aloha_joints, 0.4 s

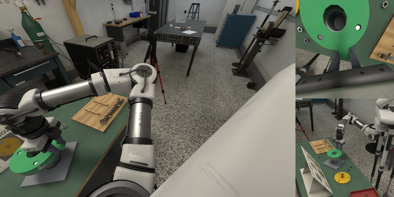R joints 46 106 -81 125 -72 88 18, 599 124 133, 0 0 -100, 88 -47 0, 29. Torso joints 678. Base. Camera 237 -49 575, 59 -43 -68, -59 -81 0
[0.803, 1.846, -1.422, 2.189, -1.261, 1.533, 0.321, 0.26, 0.678, 0.000, 0.000, 0.000]

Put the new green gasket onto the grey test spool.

[0.803, 1.833, -1.448, 2.199, -1.287, 1.517, 0.326, 0.01, 0.678, 0.000, 0.000, 0.000]
